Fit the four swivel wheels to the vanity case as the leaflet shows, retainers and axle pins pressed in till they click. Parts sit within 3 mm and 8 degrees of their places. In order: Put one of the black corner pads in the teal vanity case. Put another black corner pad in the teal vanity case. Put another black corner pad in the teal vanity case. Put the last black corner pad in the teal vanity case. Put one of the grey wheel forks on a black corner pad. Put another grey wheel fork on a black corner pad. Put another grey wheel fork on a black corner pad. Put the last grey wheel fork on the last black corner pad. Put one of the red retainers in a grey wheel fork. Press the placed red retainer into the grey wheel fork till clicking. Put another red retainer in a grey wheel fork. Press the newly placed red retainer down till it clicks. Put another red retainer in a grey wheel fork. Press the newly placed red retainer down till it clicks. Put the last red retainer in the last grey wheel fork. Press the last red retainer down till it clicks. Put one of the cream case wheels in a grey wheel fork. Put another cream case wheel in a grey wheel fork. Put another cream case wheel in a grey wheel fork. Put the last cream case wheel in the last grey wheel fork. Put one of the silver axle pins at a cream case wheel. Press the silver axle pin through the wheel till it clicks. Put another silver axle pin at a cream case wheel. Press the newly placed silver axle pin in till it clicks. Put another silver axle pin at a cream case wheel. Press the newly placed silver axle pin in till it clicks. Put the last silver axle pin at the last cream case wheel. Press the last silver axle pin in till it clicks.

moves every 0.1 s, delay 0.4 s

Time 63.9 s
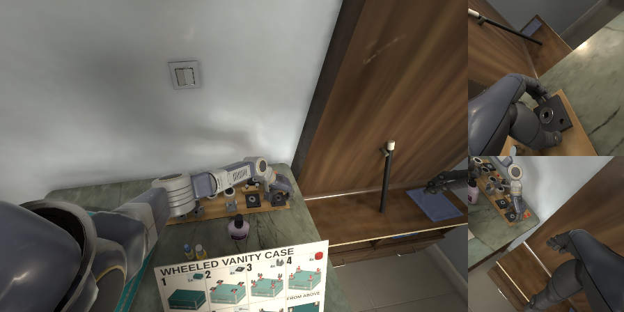C547 R620600300500600500451500587096t515488623i521606624m504606625r487607622l472604602e628574207 L547687360500600500401500487053t515491624i524422625m506422625r490460560l479461554e464609314

L455458507500493500500e456487499
L455458508499493500500e459487496
L455457508499492500500r500499499l500499499e463487495
L456458508499492500500e465486493
L458459507500493500500e470485493
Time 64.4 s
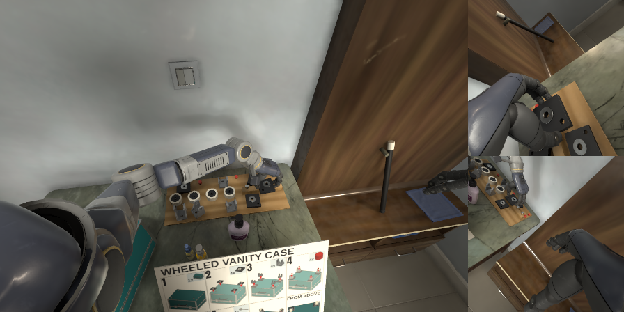C547 R620600300500600500451500587096t515488623i521606624m504606625r487607622l472604602e628574207 L531665363500600500403500477053t515491624i524422625m506422625r490459557l479459552e443604317

L461463507500494500500e474485493
L470471505499495500500
L479480503499497500500
L490490501500498500500
L497496500
